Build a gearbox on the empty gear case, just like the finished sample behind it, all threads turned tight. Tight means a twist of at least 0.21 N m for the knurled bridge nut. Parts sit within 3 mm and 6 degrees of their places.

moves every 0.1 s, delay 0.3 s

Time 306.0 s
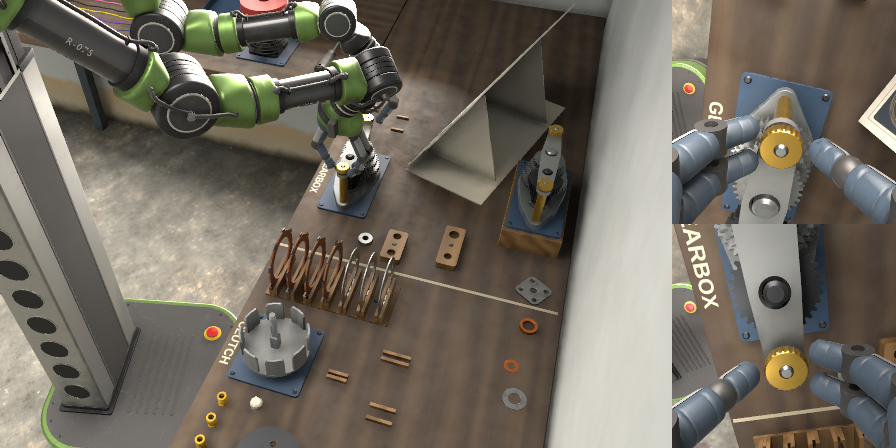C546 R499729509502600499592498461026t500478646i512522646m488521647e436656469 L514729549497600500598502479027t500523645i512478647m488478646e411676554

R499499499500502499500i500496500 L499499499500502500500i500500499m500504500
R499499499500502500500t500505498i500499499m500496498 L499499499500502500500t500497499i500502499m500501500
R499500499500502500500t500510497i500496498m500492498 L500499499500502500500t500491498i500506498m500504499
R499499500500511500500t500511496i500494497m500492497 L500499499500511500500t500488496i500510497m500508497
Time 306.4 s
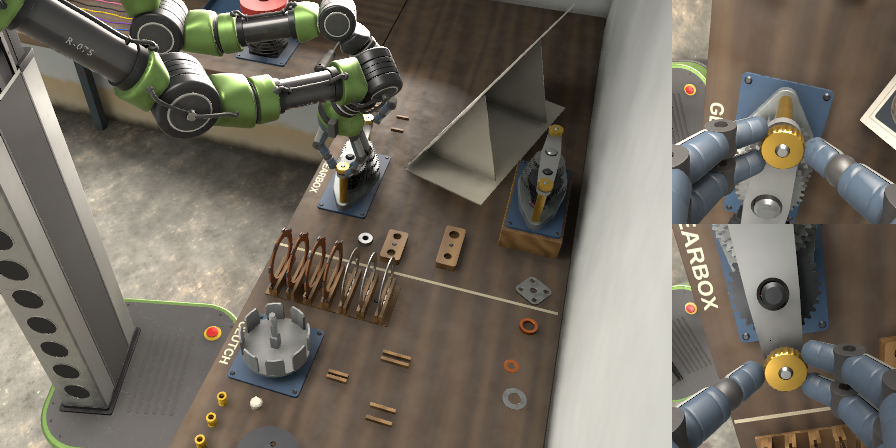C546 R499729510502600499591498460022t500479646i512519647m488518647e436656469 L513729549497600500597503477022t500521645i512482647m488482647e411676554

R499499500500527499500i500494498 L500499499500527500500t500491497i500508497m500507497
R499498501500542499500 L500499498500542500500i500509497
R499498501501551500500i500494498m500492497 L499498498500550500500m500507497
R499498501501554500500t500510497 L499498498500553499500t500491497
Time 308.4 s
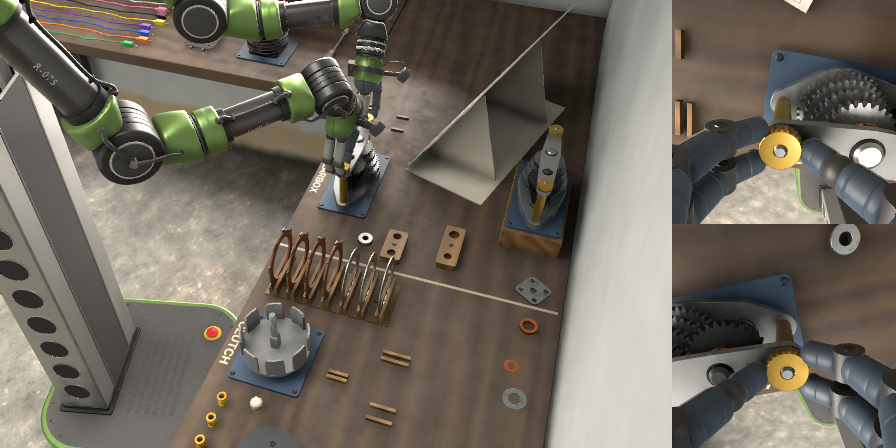C546 R499729510499600498457498410020t500482645i512519646m488518647e413671459 L513729548500600502474502403020t500519645i512482647m488482647e431669557

R497496499501433500500t500497500i500503500m500504500 L500496500500433500500t500504500i500497500m500498500
R497498498501431500500i500502500 L500498500500431500500t500502500m500499499
R497499498501431501500t500498500m500503500 L500499500500431499500
R499501498500431501500 L499502500500431499500t500501501i500499500m500499500
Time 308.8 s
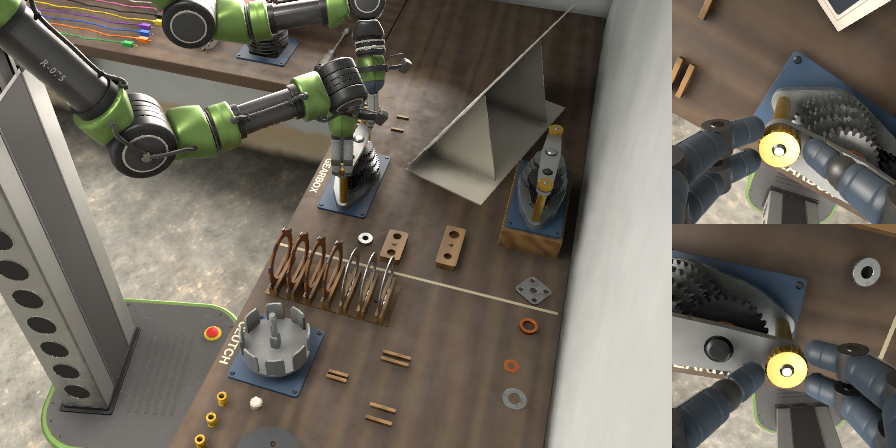C546 R499727510501600497515496401026t500478645i512522647m488521647e421667461 L514728548498600503533503406026t500522645i512479647m488478647e423673556

R500503499500434501500t500499500 L498503500500435499500
R499502499500453501500t500499500 L498502500500453498500t500501500
Lt500501500
R498499499500491501500 L499500499
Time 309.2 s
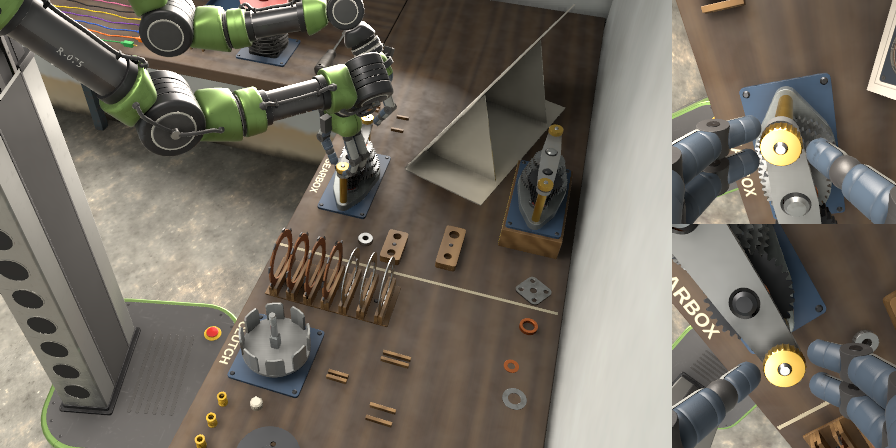C546 R499728509503600498575496435029t500477645i512523647m488523647e430661465 L514728549496600501586504450029t500523645i512477647m488477647e415675555

hold
R499499499
hold
Rt500504500i500495500m500494500 Lt500495500i500506500m500506500
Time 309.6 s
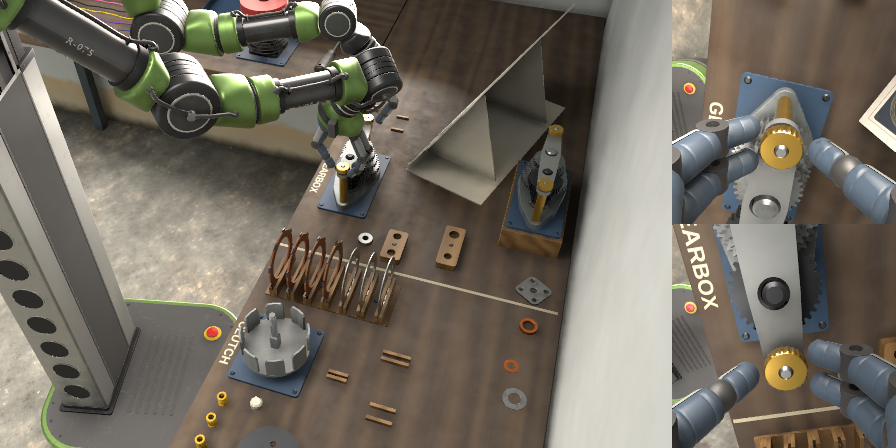C546 R499728510502600499592498461030t500476645i512523647m488524647e436656469 L514729549497600500598502479030t500524645i512477647m488477647e411676554

R499500499500501499500
Rt500504500i500495500m500494500 L498499500500501500500t500495500i500506500m500506500
R499499499500502499500t500504500i500495500m500494499 L498499499500502500500t500495500m500503500
R499499499500502500500t500499500i500499500m500494500 Lt500496498i500504498m500504498
R499499499500502500500t500501500m500499500 L499499499500502500500t500491496i500507497m500507497
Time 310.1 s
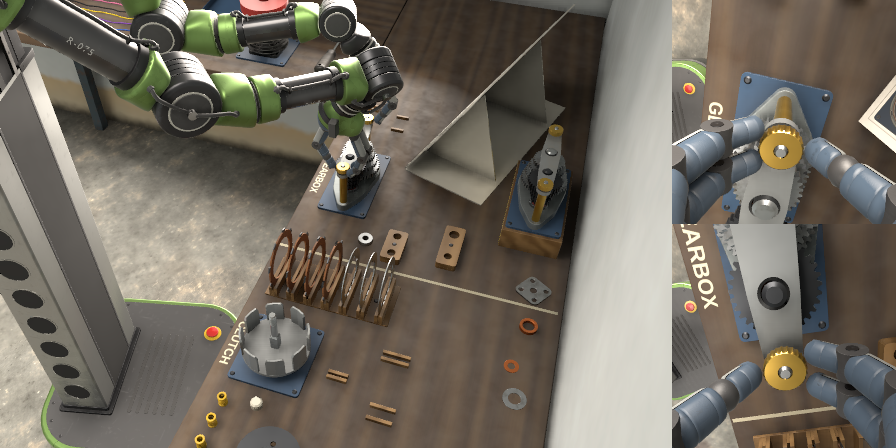C546 R499729509502600499592497461023t500479645i512519647m488519647e436656469 L514729549497600500598503478022t500520645i512481647m488481647e411676554

R499499499500502500500t500506498i500495498m500496498 L499499499500502500500t500487494i500510496m500510496
Rt500511496i500492497m500493497 L499498499500502500500
R498499500501511500500i500493498 L499498499500511500500t500488496
R498498500501527500500t500509497 L500498499500527500500i500510497
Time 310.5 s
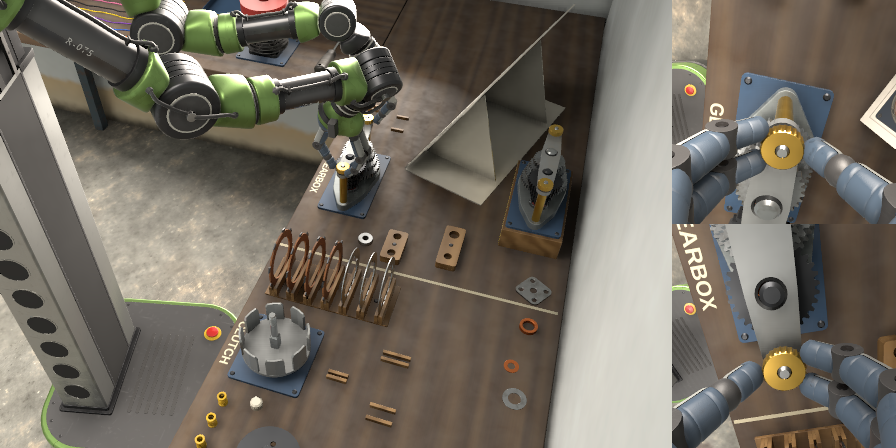C546 R499729509502600499591497459022t500478646i512519647m488517647e436656469 L513729549497600500597503477020t500520645i512482647m488482646e411676554

R498498501500542500500i500493498 L500498498500542500500
R498498501500551500500 L499498498500550500500
R499499501500554500500 L499498498499553499500
R499498501501554500500 L499498498499554499500
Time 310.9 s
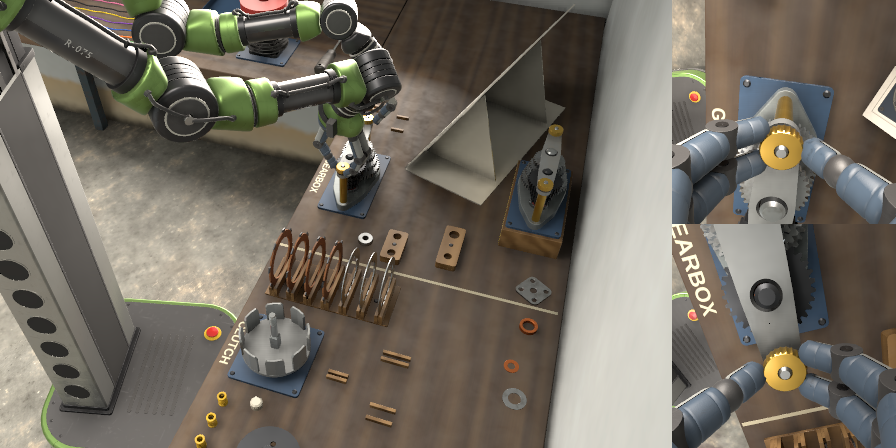C546 R499729510502600498582497443019t500480645i512518647m488516647e432659466 L514729549497600501591503459019t500519645i512482647m488483646e413675554

R499498501501554499500t500509497i500492497m500492497 L499498498499554499500
R500498501501554499500 L499498498499554499500
R500499501501554499500 L499498498499554500500
R500499500501554500500t500510497i500491497m500491497 L499498499499554500500
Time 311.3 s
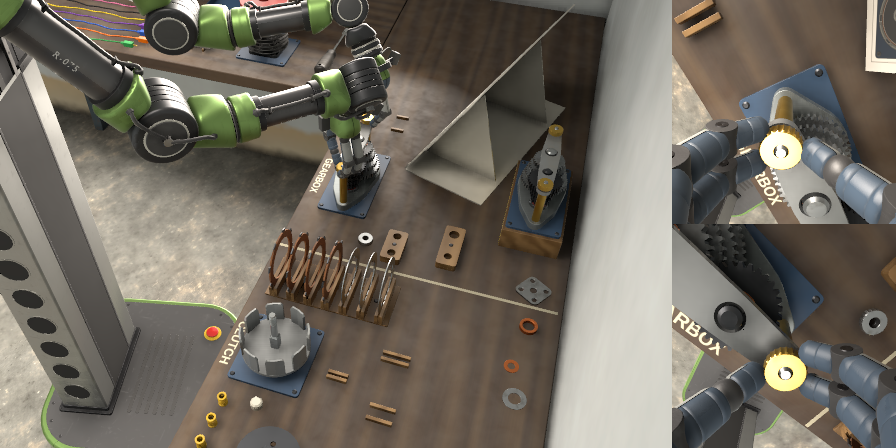C546 R499729510501600497541497409019t500480645i512518647m488516647e426664463 L513729549498600502558503418019t500518645i512482647m488482646e418674556

R500499500501544499500t500511496i500490496m500490496 L499498499499545500500
R500498500501527499500 L499498499500528500500
Rt500511496
R499498500500504500500
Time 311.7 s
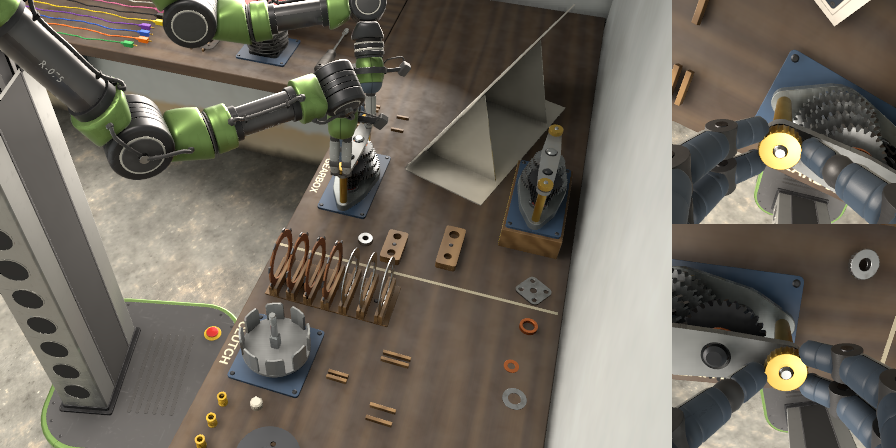C546 R499729510499600497472497404019t500481645i512518646m488517647e415670459 L513729549500600502491502400019t500518645i512482647m488482646e429670557

L499498498500501500500
hold
hold
R499498499500499500500t500508497i500491497m500492497 L500498499t500492498i500509497m500508498
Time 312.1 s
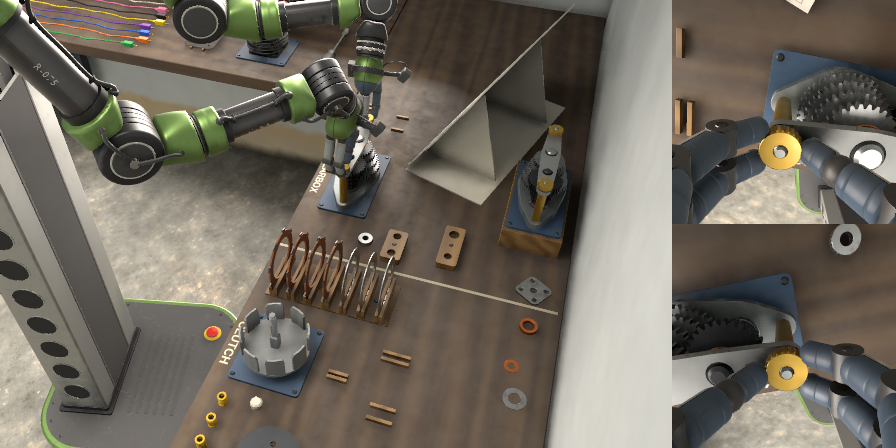C546 R499729510499600498456498410019t500481645i512518646m488517647e413671459 L513729548500600502474502403019t500518645i512482647m488482646e431669557

R499497499500494500500t500503499i500497499m500497499 L500497499501494500500t500497499i500503499m500503499
R499496500500476500500t500499500i500501500m500501500 L500496499501476500500t500501500i500499500m500499500
R498495500500455500500t500498500i500502500m500502500 L500494498501455500500t500502500i500498500m500498500
R498494499500440500500t500497500i500503500m500503500 L500494499501439500500t500503500i500497500m500497500
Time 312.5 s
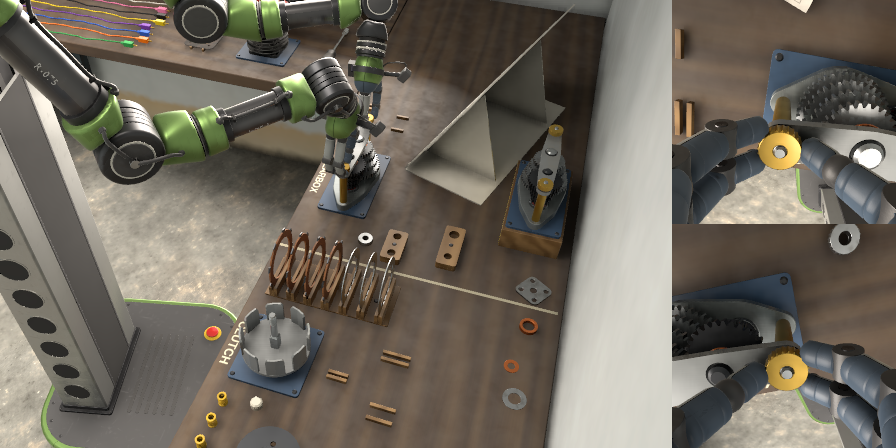C546 R499729510499600498456497410019t500481645i512519646m488517647e413671459 L513729548500600502474502404019t500518645i512482647m488482647e431669557

R497496499500433500500t500497500m500503500 L500496499500433500500t500503500i500496500
R498498498501430500500t500499500 L500498500500431499500
R498499498501430501500t500499500i500501500m500503500 L500500500500431499500t500502500i500497500m500499500
R499501498501430501500t500498501i500501500 L499502501500431499500
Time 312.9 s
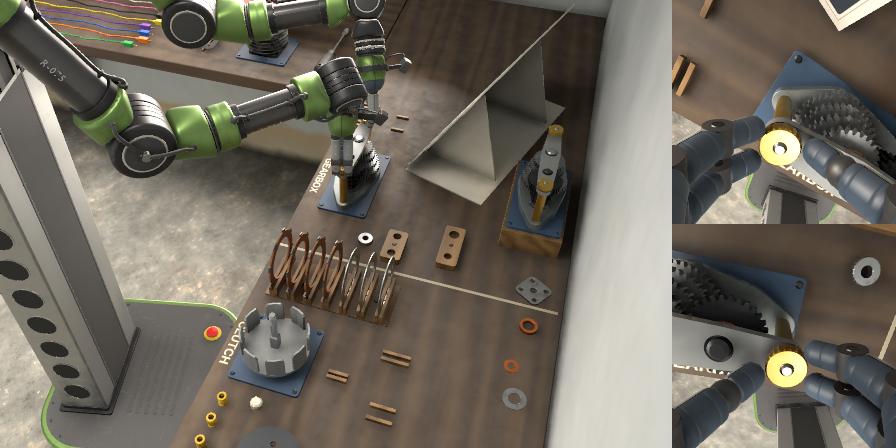C546 R499727510501600496515496401026t500478645i512522647m488520647e421667461 L514728548498600503534503406026t500522645i512479647m488478647e422673556

R499503499500435501500 L498503501500435499500t500501500i500500499
R498502499500453501500 L499502500500454498500t500501500
Lm500499500
hold
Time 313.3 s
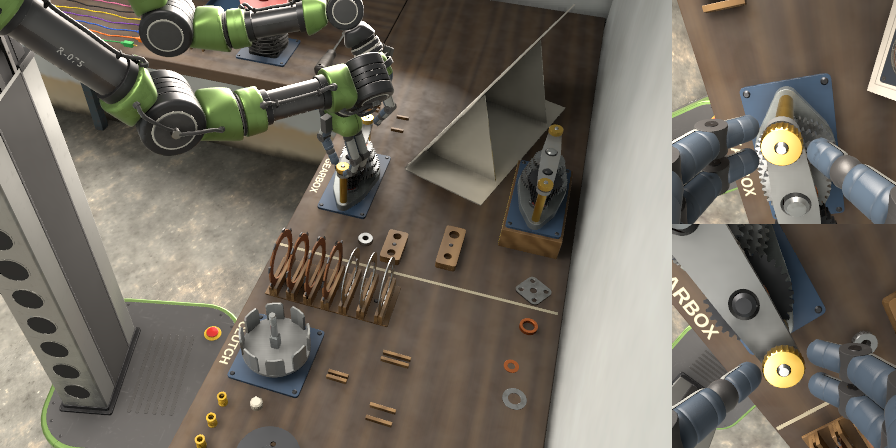C546 R499728509503600498582496442029t500476645i512523647m488523647e433659467 L513728549496600501591504459030t500524645i512476647m488477647e413675554

hold
hold
hold
Rt500506500i500495500m500494500 Lt500496500i500504500m500506499
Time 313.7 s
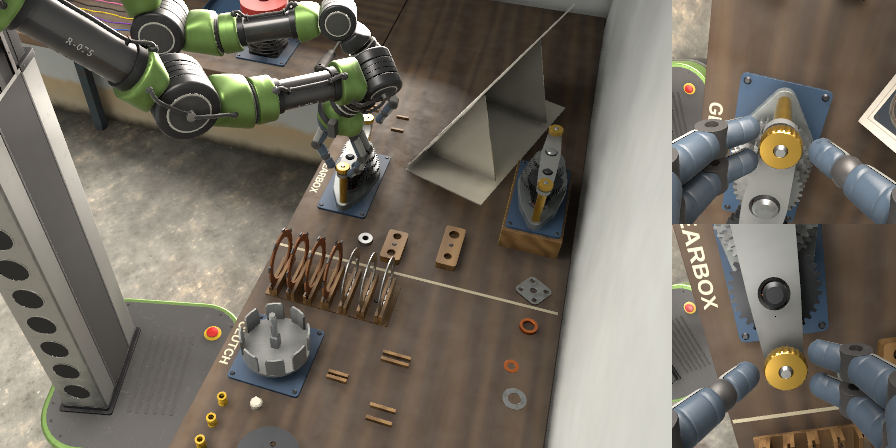C546 R499728510503600499592497461030t500476646i512523647m488523647e436656469 L514729549498600500598502478030t500524645i512477646m488476647e411676554

R499499499500501500500
R499499499500502500500t500506500i500495500m500494500 L498499500500501500500t500496500i500504500
Rt500501500i500495500m500494500 L498499500500502500500t500496500i500504500m500505500
R499500499500502500500t500503499i500499499m500498499 Lt500501500i500504500m500499500
Rt500508497i500496498m500495498 L499499499500502500500i500504500m500499500
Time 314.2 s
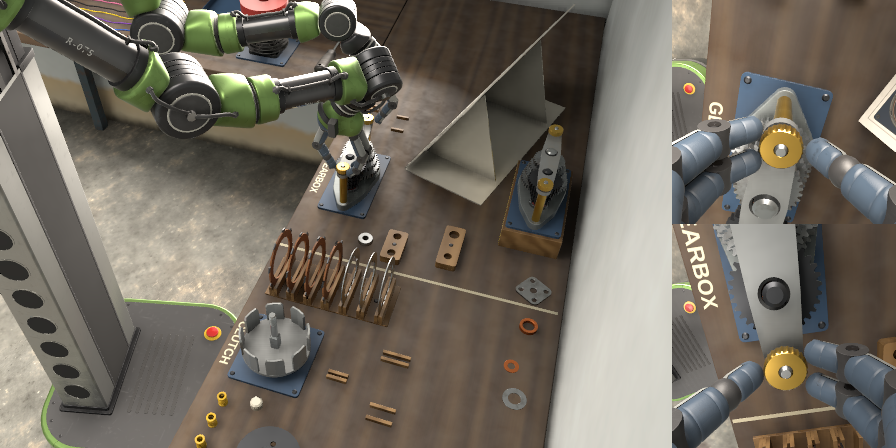C546 R499728510502600499592497461023t500479646i512520647m488519647e436656469 L514729549497600500598502478025t500522645i512479646m488480646e411676554

R499500499500502500500t500513495i500493497m500493497 L499499499500502500500t500497499i500501499m500502499
R499499499500505500500t500515494i500490497m500490496 L499499499500505500500t500492498i500503499m500506499
R499499500500519500500 L500499499500519500500t500491497i500504498m500507498
R499498500500535499500t500513495 L500499498500534500500t500493498m500505499
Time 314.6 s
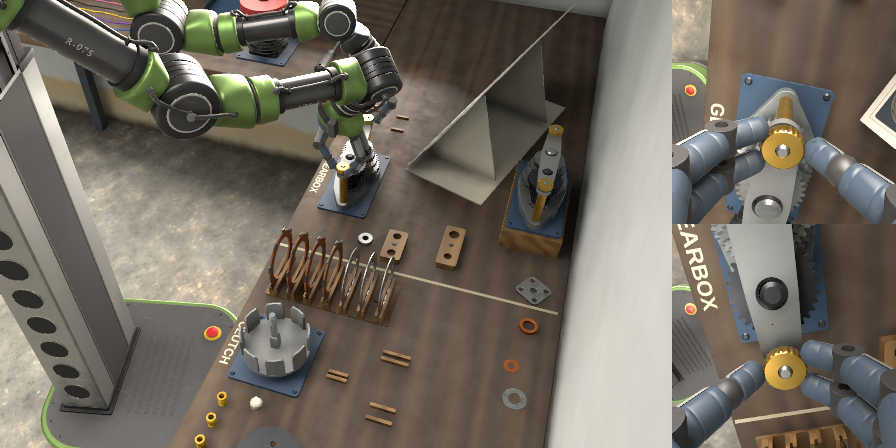C546 R499729510502600499591497459020t500481646i512519646m488517647e436656469 L513729549497600500597503476023t500522645i512482647m488481647e411676554

R499498501501547499500 L500499498500546500500t500492497i500505498m500506498
R499498501501552500500 L499499498500551500500t500492497i500506498m500507498
R500498501501554500500 L499498498500553499500
R500498501501554500500 L499498498499554499500t500492498
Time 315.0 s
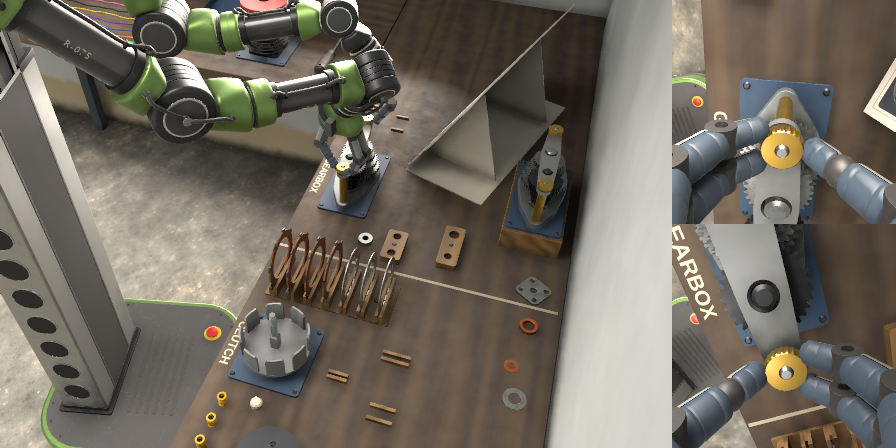C546 R499729510502600498578497438019t500481645i512518646m488517646e431660466 L513729549497600501588503453020t500520645i512482646m488482646e414675555

R500498501501554500500 L499498498499554499500
R500498500501553499500 L499499498499554500500
R500499500500553499500 L498499498499553500500
R500499499500551499500 L498499498499550500500
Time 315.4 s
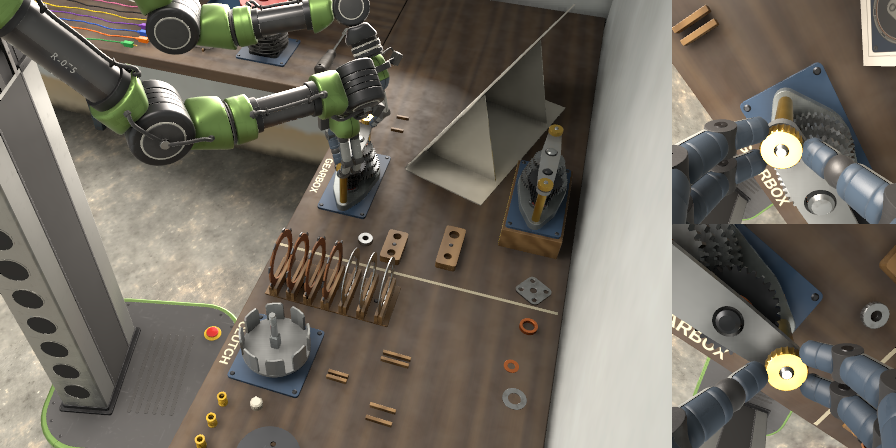C546 R499729510500600497527497404019t500482645i512518646m488517646e422666461 L513729549498600502545503411020t500519645i512482646m488482646e421673556

R500499499501537499500 L499499498499536500500t500491497i500508498m500509497
hold
L499499499500507500500t500489496i500510497m500510496
Lm500511496
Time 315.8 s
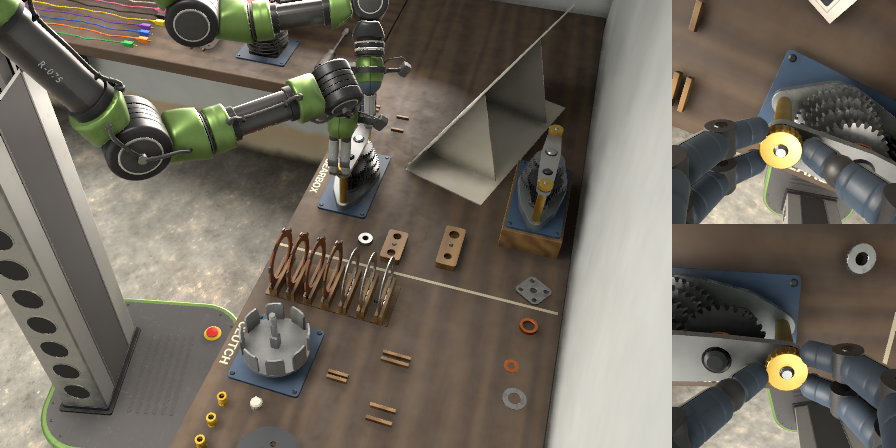C546 R499729510499600497473497404019t500482645i512518646m488517646e416670460 L513729549500600502493502400020t500519645i512482646m488482647e428671557

R499499499500500500500
hold
R499498499t500506498i500495498m500495498 Lt500495498i500505498m500506498
R499498499500499500500t500501500i500499500m500499500 L499498498500499500500t500499500i500500501m500501500
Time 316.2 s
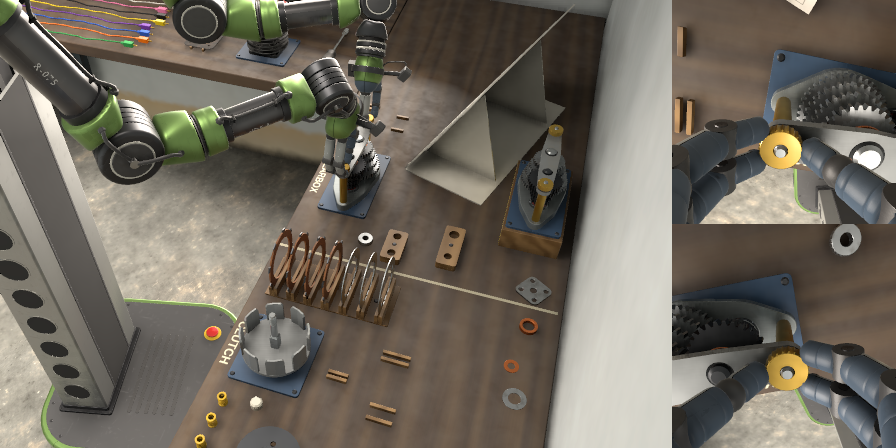C546 R499729510499600498457498410019t500482645i512519646m488517646e413671459 L513729549500600502476502403019t500518645i512482646m488482646e431669557

R499497499500487500500t500498500i500501500m500501500 L500497498500487500500t500501500i500498500m500498500
R499495500500466500500t500497500i500503500m500503500 L500496498501466500500t500503500i500497500m500497500
R498495500500446500500t500496500i500504500m500504500 L500495499501447500500t500504500i500497500m500497500
R498496500500435500500i500503500 L500496500500437500500t500503500i500497500
R497498499500432501500m500503500 L500497500500433499500
R497499498501432501500 L500499500500432499500t500501500
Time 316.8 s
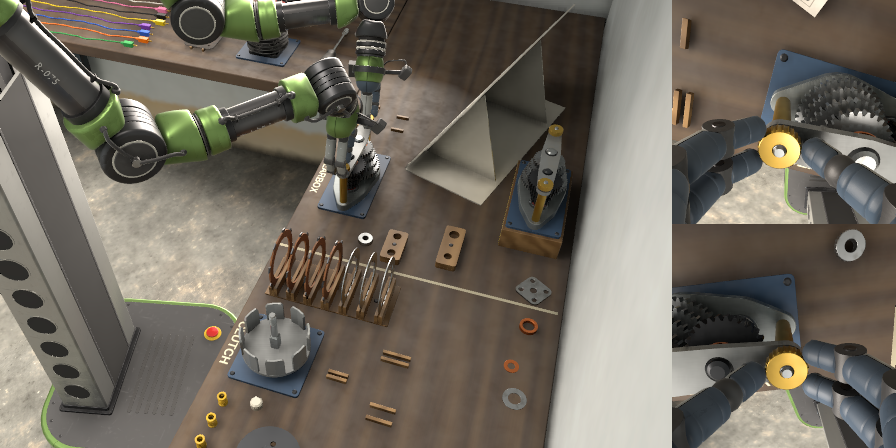C546 R499728510500600497478497403024t500479645i512521647m488520647e417669460 L514728548499600503498503400025t500521645i512480647m488478647e426671557

R498500498501431501500t500499500 L500500500500432499500t500501500m500499500
R499502498501431501500 L498503501500432499500t500501500i500499500
R499503499500443501500 L498503500500444499500
R498502499500465501500 L499502499500466498500
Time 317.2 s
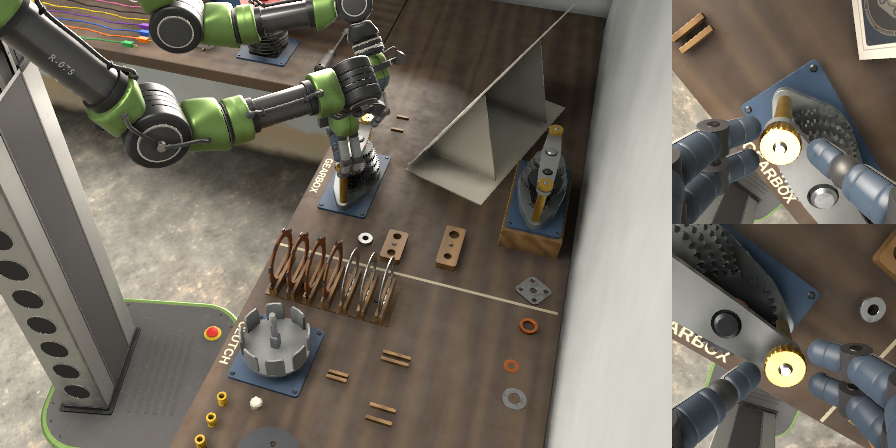C546 R499728510502600497544496410029t500477645i512523647m488523647e426664463 L514728549497600502561504421029t500523645i512477647m488477647e418674556

L500500499500485499500
hold
L498499499500499500500
hold
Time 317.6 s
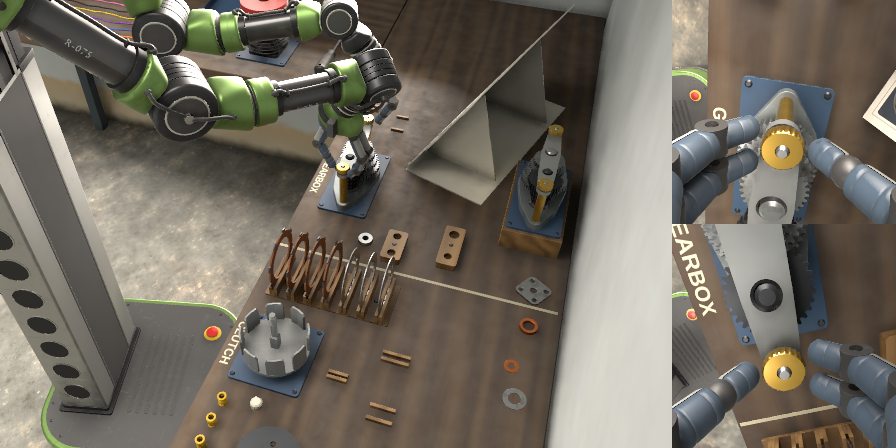C546 R499729510502600499591497460030t500476645i512523647m488523647e436656469 L514729549497600500597503477030t500524645i512477647m488477647e411676554

Rt500504500i500495500m500495500 Lt500497501i500505500m500505500
Rt500505500 Lt500496501m500506500
R499499499500501500500t500505500i500494500m500495500 L499499499500501500500t500495500i500505500
Rt500505500i500494500m500494500 L499499499500502500500t500494500i500506500m500506500
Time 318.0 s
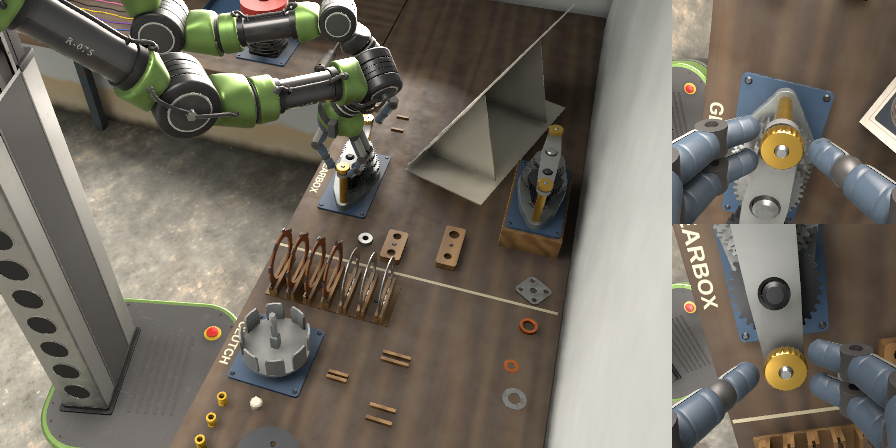C546 R499729510502600499592497461030t500476645i512523647m488523647e436656469 L514729549497600500598503479030t500524645i512477647m488477647e411676554

R499499499500502500500t500499500i500499500m500494500 Lt500499500i500505500m500501500
Rt500502499i500498499m500499499 L499499499500502500500t500492497i500506498m500507498
R499499499500502500500t500517493i500486495m500488495 Lt500476488i500517492m500519492
R499499499500502500500t500531484i500475489m500478489 L499500499500502500500t500464478i500528486m500529485
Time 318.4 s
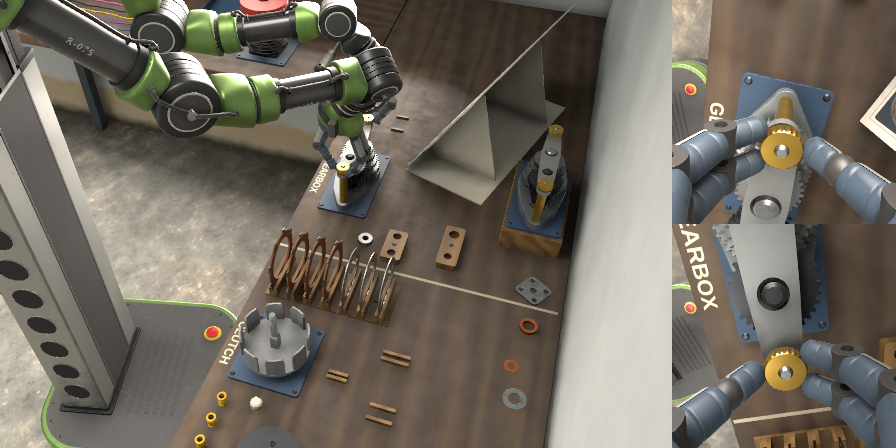C546 R499729510502600499592497460021t500479646i512519648m488517647e436656469 L514729549497600500597503477021t500520646i512482647m488482648e411676554

Rt500535480i500471486m500473487 Lt500461475i500531484m500532483
R499498499501502499500t500535480 L498498499500502500500i500531484
R499498499501504499500t500537477i500468484m500471485 L498498499500504500500m500533483
R499498500500516499500t500537476i500468483 L498498499500516499500
